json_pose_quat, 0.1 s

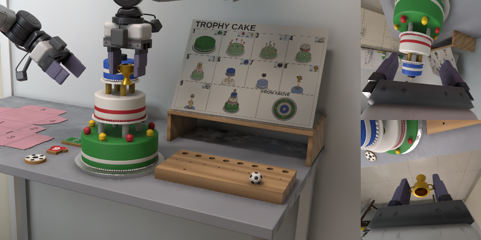R -146 30 280, -1 0 -100, -65 -76 0, 51. L 95 138 231, -38 -67 -64, 87 -49 0, 94. Base. Camera -1219 235 465, 92 -29 -26, -29 -96 4
{"right": {"position": [-0.146, 0.030, 0.280], "rotation": [0.001, -0.939, 0.343, 0.003], "gripper": 0.051}, "left": {"position": [0.095, 0.138, 0.231], "rotation": [0.216, 0.782, 0.455, -0.366], "gripper": 0.094}, "base": [0.000, 0.000, 0.000]}

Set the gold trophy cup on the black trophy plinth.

{"right": {"position": [-0.092, 0.033, 0.313], "rotation": [-0.002, -0.941, 0.340, 0.001], "gripper": 0.048}}
